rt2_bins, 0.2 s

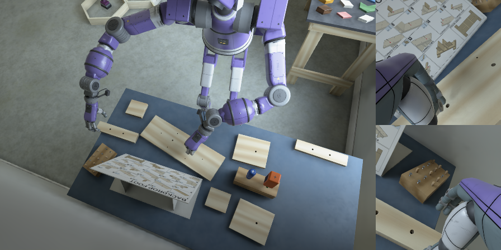R 538 -539 86, 0 7 -100, 99 -13 0, 68, tips 15 5 124, 21 88 126, 4 89 125, -12 89 122. L 570 -56 45, 18 -11 -98, -82 53 -21, 0, tips 21 -44 80, 17 -48 125, 6 -44 75, -10 -40 66. Base. Camera 927 108 1194, -38 -17 -91, -24 97 -8

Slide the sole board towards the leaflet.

0 128 128 128 128 128 128 73 128 128 128 128 128 128 128 128 128 128 128 128 128 128 120 128 128 128 255 128 128 128 128 128 128 128 128 128 128 128 128 128 128 128
